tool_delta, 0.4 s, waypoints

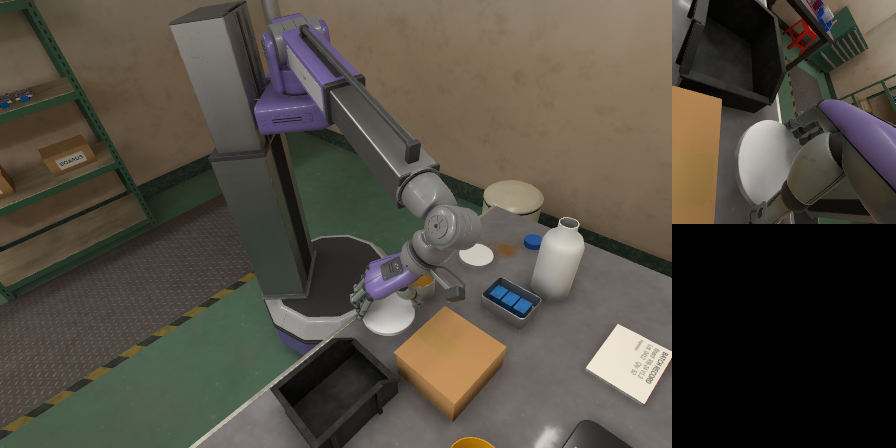R 13 590 469, -1 98 18, -100 0 -7, 93, tips 15 -11 122, 22 101 120, 4 99 123, -12 95 119, -28 95 102. Camera 650, -9 62 78, 99 14 0

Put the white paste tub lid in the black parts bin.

R513499423485522449488t501523503i499490502m500491501r500500500l500500500
